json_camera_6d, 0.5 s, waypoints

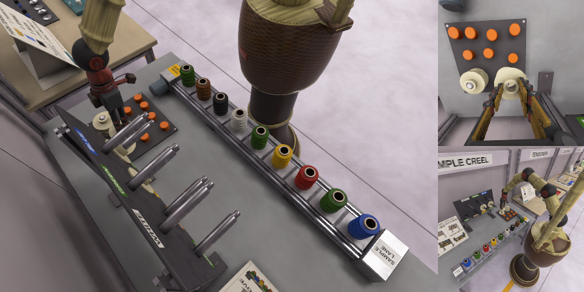R -333 -68 844, -7 56 83, 66 65 -38, 36. Base. Camera 820, -2 -50 -86
{"arm": {"position": [-0.333, -0.068, 0.844], "rotation": [0.748, -0.519, 0.415, 0.660, 0.648, -0.380], "gripper": 0.036}, "base": [0.000, 0.000, 0.000]}

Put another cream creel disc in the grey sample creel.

{"arm": {"position": [-0.136, -0.070, 0.772], "rotation": [0.527, -0.204, 0.825, 0.735, 0.596, -0.323], "gripper": 0.022}, "base": [0.000, 0.000, 0.000]}
